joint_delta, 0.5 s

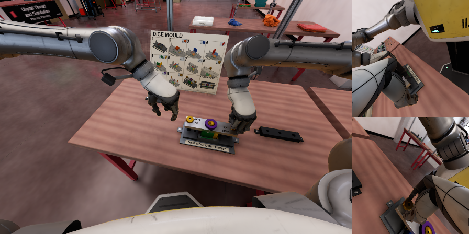R joints 78 75 -62 134 138 -101 -103, 371 -262 103, -1 0 -100, -100 -5 1, 21, tips 14 25 134, 16 77 136, 7 47 79, -11 43 71. L joints 98 56 -73 132 125 -51 -30, 405 0 152, 0 0 -100, 47 88 0, 23, tips 14 -24 134, 16 -78 136, 7 -47 80, -11 -44 71. Torso joints 633. Base. Camera 132 -9 467, 64 -7 -77, -10 -99 0

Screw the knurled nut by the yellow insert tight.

R500500500500499501501489t501507500i500491500m500500500r500501500 L500500500500500500500499t500500500i500501500m500500500r500500500 B500500500
